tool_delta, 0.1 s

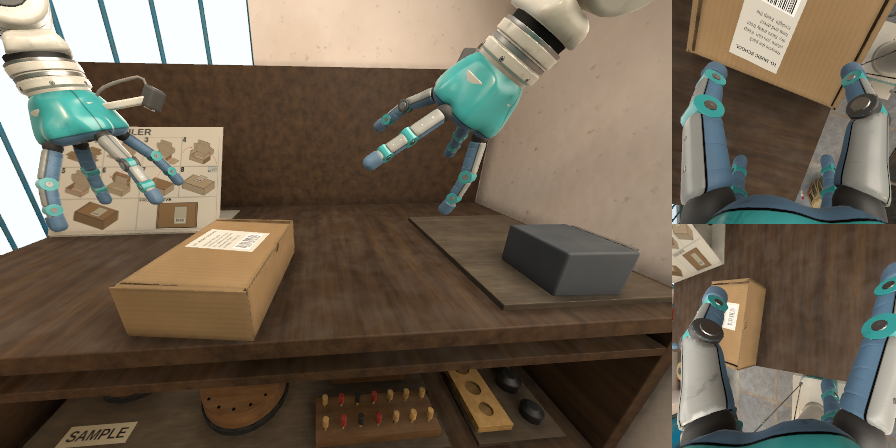R 101 36 328, -45 74 49, 51 67 -54, 126, tips 0 -73 123, 96 0 109, 0 73 123, -96 0 109. L -287 81 322, 20 97 11, 88 -13 -46, 126, tips 0 73 123, 73 0 123, 0 -73 123, -73 0 123. Base. Head -5 21. Camera 247, 0 35 94, 100 0 0

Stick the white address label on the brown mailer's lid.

R500500500500500500500i500500500m500500500r501500500 L462478469494511481500t500500500i501500500m500500500r500500500 B500500500
